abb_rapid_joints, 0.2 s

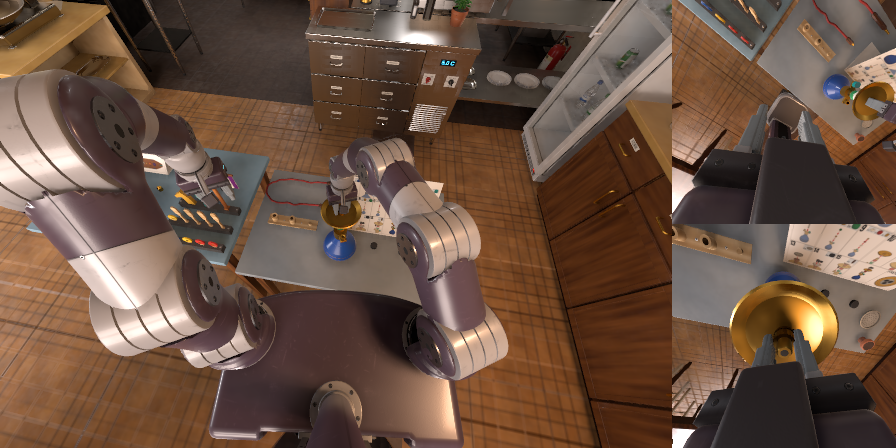R joints -24 53 29 60 0 37 8, 501 5 345, 0 0 -100, 27 -96 0, 29. L joints 22 2 20 115 1 35 -1, 375 316 581, 14 4 -99, 37 -93 1, 46. Torso joints 957. Base. Camera 7 4 1115, 49 2 -87, 4 -100 0
T_ROB_R: MoveAbsJ [-23.6,53.0,29.2,60.4,-0.1,37.5,7.9], vmax, fine, tool0;
T_ROB_R: g_MoveTo 29.2;
T_ROB_L: MoveAbsJ [22.2,1.5,19.8,115.0,1.0,35.5,-1.2], vmax, fine, tool0;
T_ROB_L: g_MoveTo 45.6;
Set_torso [957.1];
Set_base [0.0,0.0,0.0];

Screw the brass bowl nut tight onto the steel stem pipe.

T_ROB_R: MoveAbsJ [-23.6,53.6,28.9,59.9,0.0,37.8,35.3], vmax, fine, tool0;
T_ROB_R: g_MoveTo 0.0;
T_ROB_L: MoveAbsJ [22.1,1.7,19.7,114.8,1.0,35.6,-1.1], vmax, fine, tool0;
T_ROB_L: g_MoveTo 46.2;
